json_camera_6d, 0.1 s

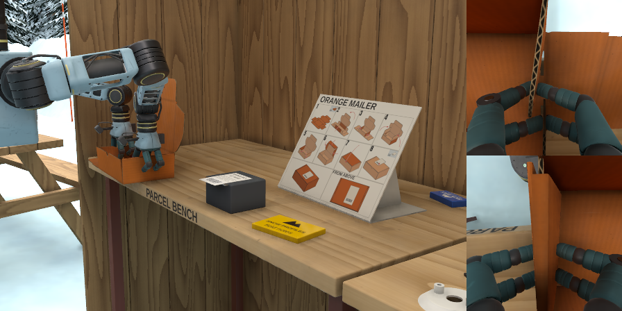R -258 58 1729, 0 98 20, -49 -18 85, 15, tips 19 -12 106, 19 19 109, -19 19 109, -19 -11 106. L -377 15 1938, 1 98 20, -50 -17 85, 0, tips 19 -5 120, 19 -17 128, -19 -6 105, -19 7 105. Base. Camera 1289, 0 -98 -20
{"right": {"position": [-0.258, 0.058, 1.729], "rotation": [-0.871, 0.104, -0.481, -0.492, -0.176, 0.853], "gripper": 0.015, "thumb": [0.019, -0.012, 0.106], "index": [0.019, 0.019, 0.109], "middle": [-0.019, 0.019, 0.109], "ring": [-0.019, -0.011, 0.106]}, "left": {"position": [-0.377, 0.015, 1.938], "rotation": [-0.869, 0.106, -0.484, -0.495, -0.171, 0.852], "gripper": 0.000, "thumb": [0.019, -0.005, 0.120], "index": [0.019, -0.017, 0.128], "middle": [-0.019, -0.006, 0.105], "ring": [-0.019, 0.007, 0.105]}, "base": [0.000, 0.000, 0.000]}

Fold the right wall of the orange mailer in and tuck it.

{"right": {"position": [-0.257, 0.059, 1.726], "rotation": [-0.871, 0.103, -0.481, -0.492, -0.172, 0.854], "gripper": 0.000, "thumb": [0.019, -0.003, 0.099], "index": [0.019, 0.007, 0.102], "middle": [-0.019, 0.008, 0.103], "ring": [-0.019, 0.000, 0.097]}, "left": {"position": [-0.377, 0.016, 1.938], "rotation": [-0.868, 0.103, -0.486, -0.497, -0.177, 0.850], "gripper": 0.000, "thumb": [0.019, -0.023, 0.100], "index": [0.019, 0.004, 0.119], "middle": [-0.019, 0.003, 0.098], "ring": [-0.019, -0.002, 0.099]}, "base": [0.000, 0.000, 0.000]}
